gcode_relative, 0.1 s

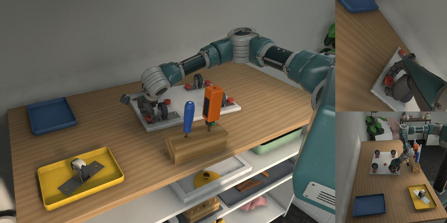R 609 -120 36, -10 -19 -98, 89 -45 -1, 36, tips 13 21 124, 24 72 125, 5 72 125, -10 40 58, -22 40 53. Base. Camera 128 501 557, 46 -71 -54, -83 -55 3

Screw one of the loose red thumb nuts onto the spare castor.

G91 G1 X0.0 Y0.0 Z0.0 A0.0 B0.0 C0.0 S35.7
